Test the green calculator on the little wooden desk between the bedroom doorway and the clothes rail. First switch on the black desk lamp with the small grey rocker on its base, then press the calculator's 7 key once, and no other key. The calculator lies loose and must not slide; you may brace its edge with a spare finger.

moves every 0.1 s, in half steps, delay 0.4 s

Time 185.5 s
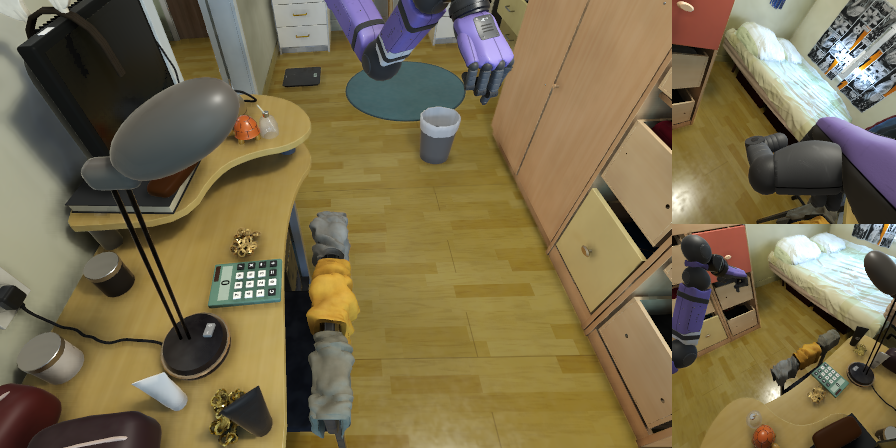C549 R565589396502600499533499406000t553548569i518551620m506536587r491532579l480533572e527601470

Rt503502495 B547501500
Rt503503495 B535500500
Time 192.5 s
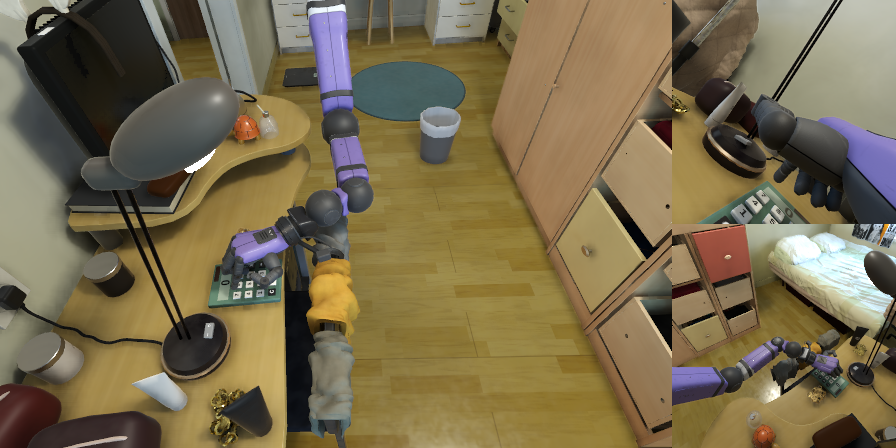C549 R444652346444575465434434465000t562556551i518551620m506536587r491532579l480533572e499633449

R498510500
R496522498
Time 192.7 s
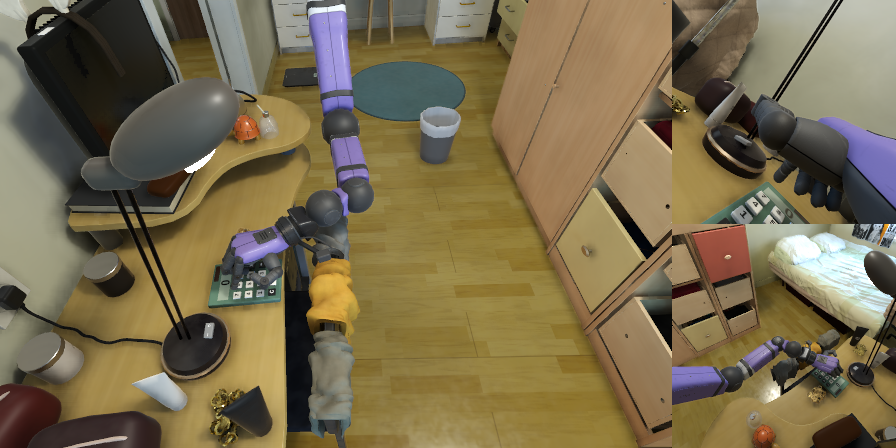C549 R444652346444575465434434465000t562556551i518551620m506536587r491532579l480533572e499633449

R496526498
R498522498
R500518500
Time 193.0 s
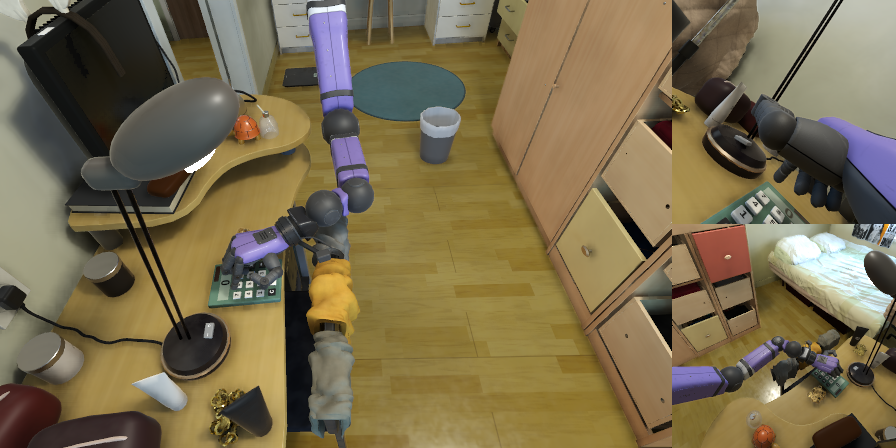C549 R444652346444575465434434465000t562556551i518551620m506536587r491532579l480533572e499633449

R500516500
R500512500
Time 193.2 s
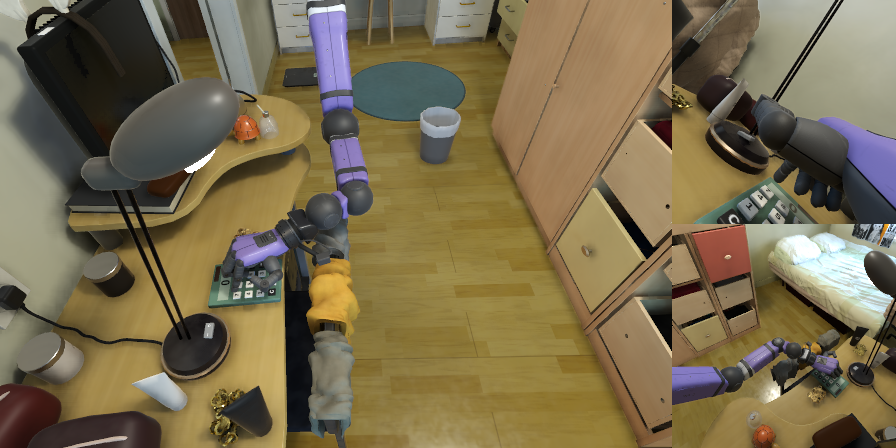C549 R443655346444575465434434465000t562556551i518551620m506536587r491532579l480533572e499633449

R502510500
R502510502
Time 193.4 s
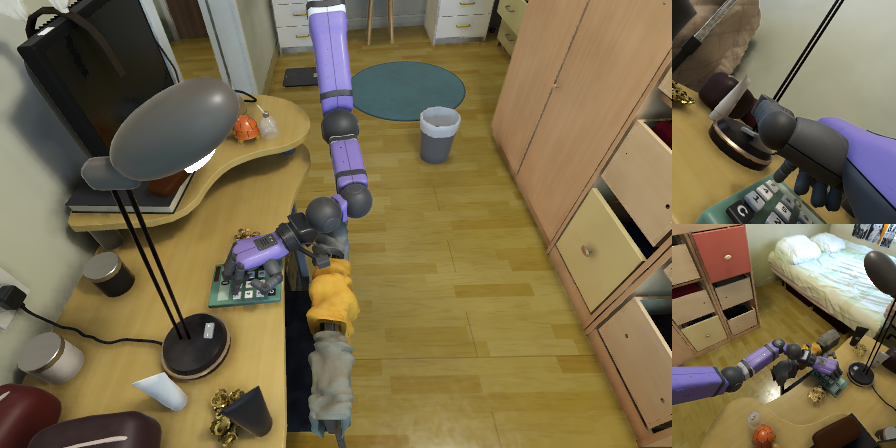C549 R443657346444575465434434465000t562556551i518551620m506536587r491532579l480533572e499633449

hold
hold
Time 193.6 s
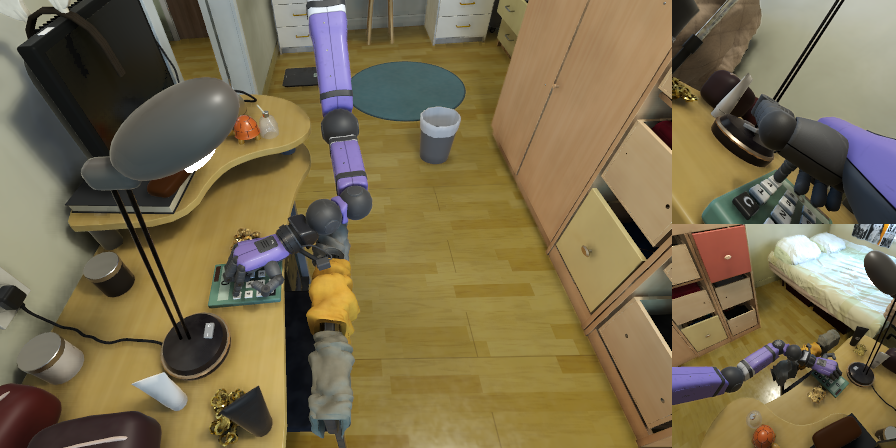C549 R443659346444575465434434465000t562556551i518551620m506536587r491532579l480533572e499633449

R500492502
R500478502
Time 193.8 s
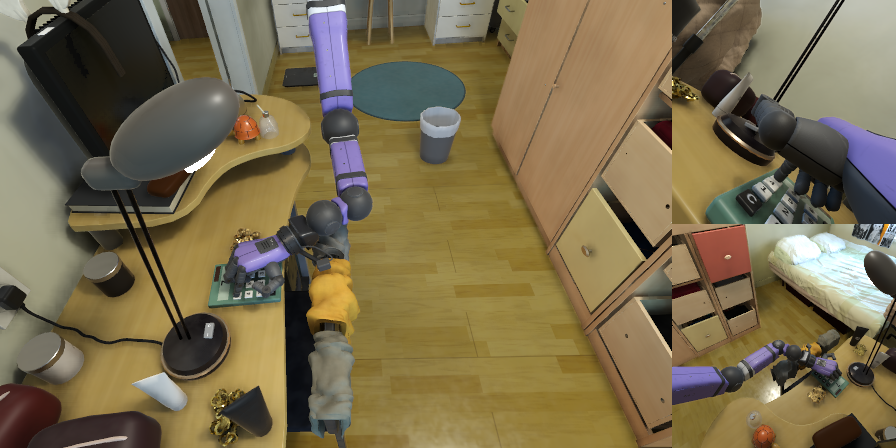C549 R443659346444575465434434465000t562556551i517552620m506536587r491532579l480533572e499633449

R502460502
R508442502
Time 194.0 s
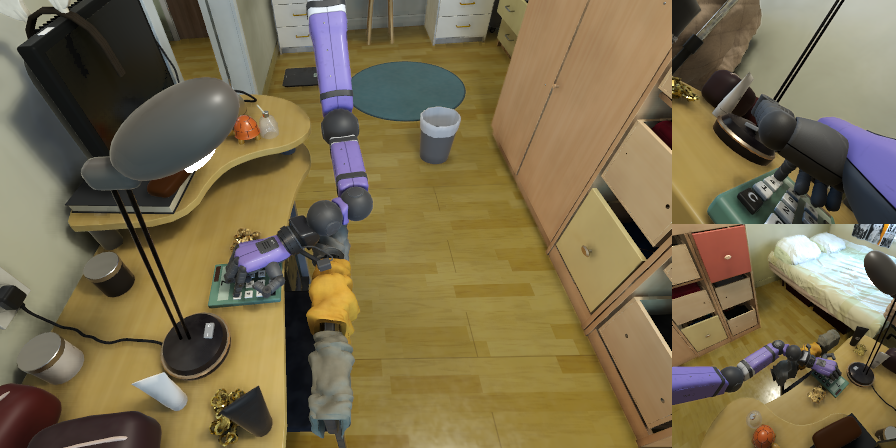C549 R444659346444575465434434465000t562556551i517552620m506536587r491532579l480533572e499633449

R522428504498498502500
R538424505498492504500
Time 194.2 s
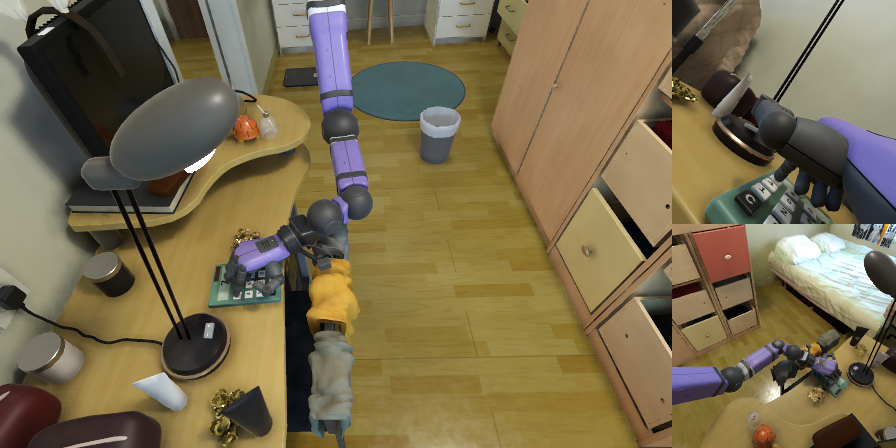C549 R444658346444575465434434465000t562556551i517552620m506536587r491532579l480533572e499633449

R556432509496484506500
R566440511492478510500
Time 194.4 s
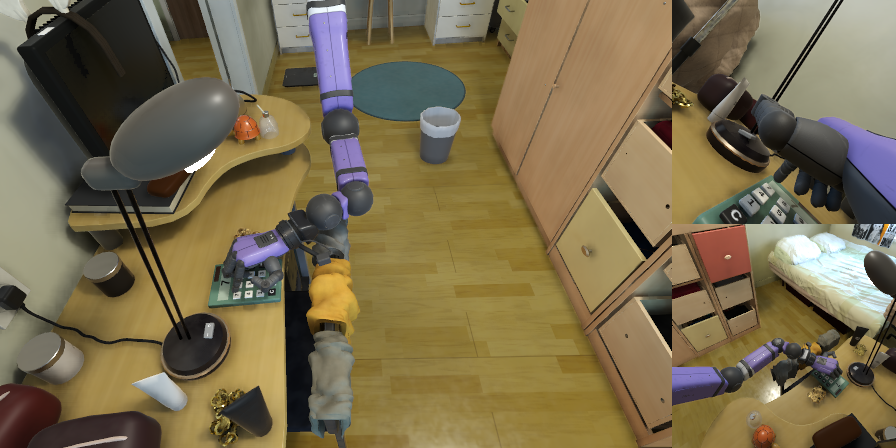C549 R444654346444575465434434464000t562556551i518551620m506536587r491532579l480533572e499633449

R572452513490474512500
R572462513490474512500
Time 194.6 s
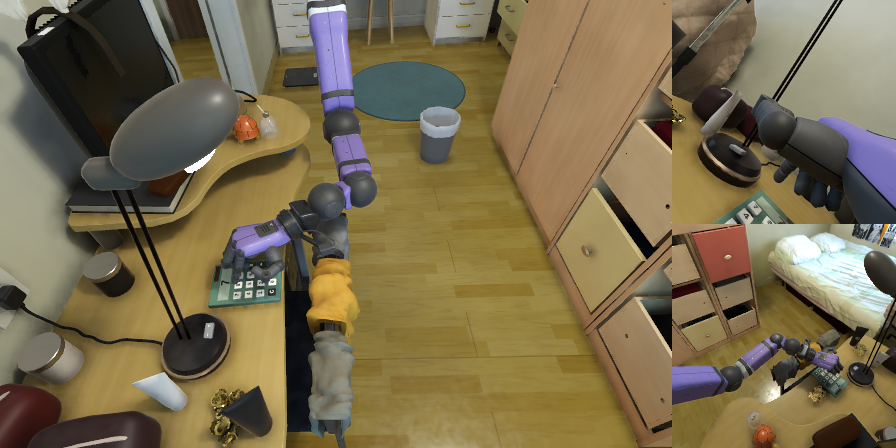C549 R447646347444575464434433464000t562556551i518551620m506536587r491532579l480533572e500633449

R564474511492480508500
R552482507496486504500
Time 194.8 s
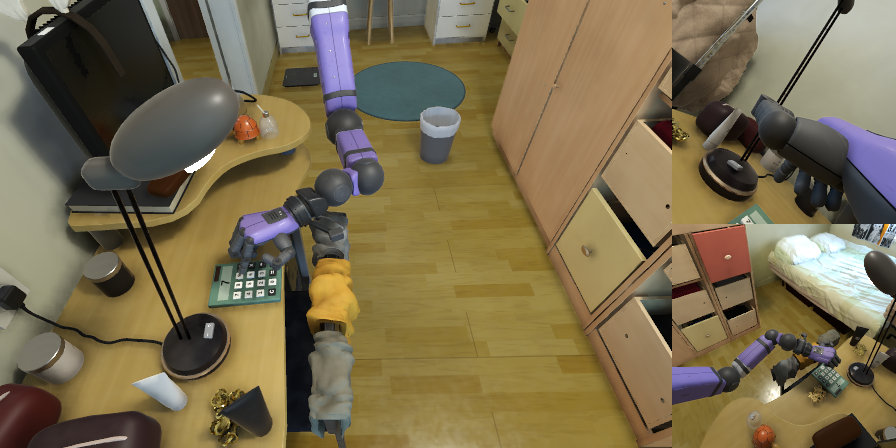C549 R453639347445573459439431461000t562556551i518551620m506536587r491532579l480533572e502635452

R528490502498492502500
hold
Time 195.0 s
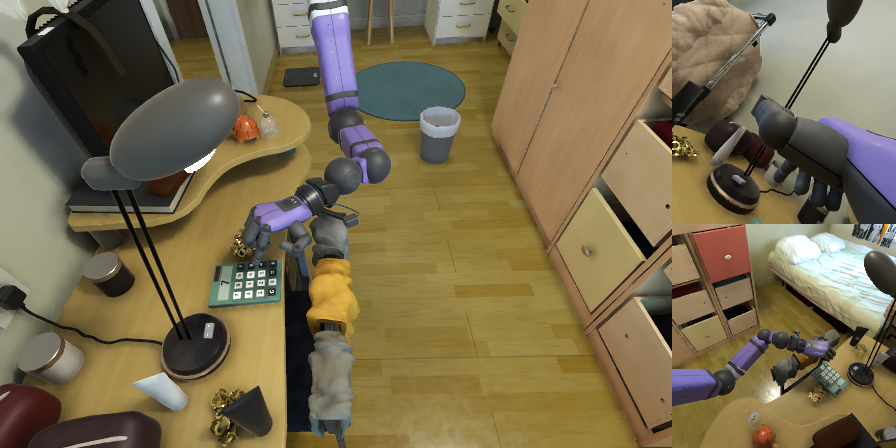C549 R460634348446569452445428458000t562556551i518551620m506536587r491532579l480533572e503638457

R500500500
hold
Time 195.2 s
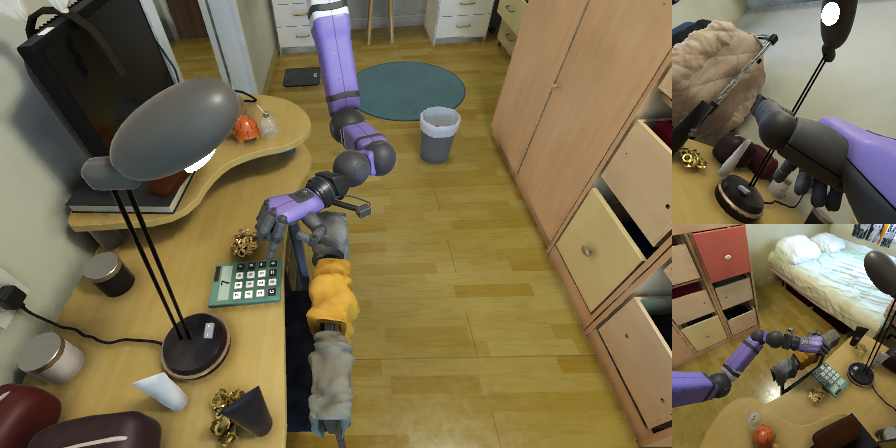C549 R467631349447566447450425456000t562556551i518551620m506536587r491532579l480533572e504640461

hold
Rt505498508i499508502m500502504r500500501
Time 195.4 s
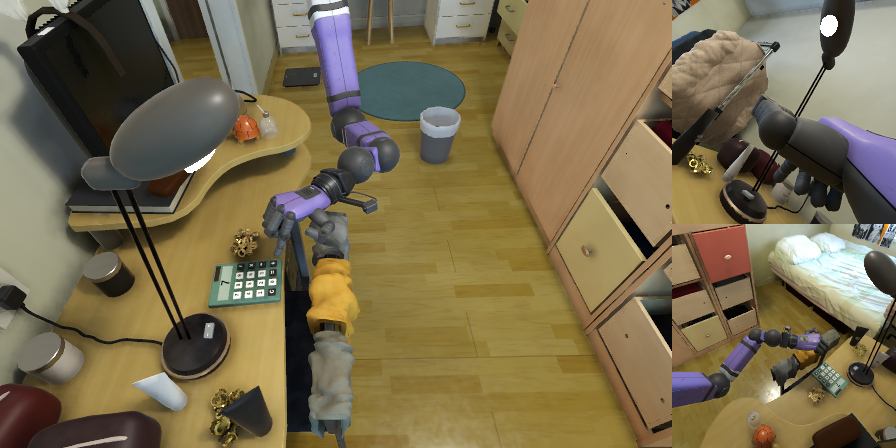C549 R469630349448566445452425455000t562556551i518551620m506536587r491532579l480533572e505640462

Rt511488528i499525504m499512518r499504515l500501505
Rt505471550i501537503m498539534r497521535l497511521
Rt478453559i502542498m498560531r496556541l492540532
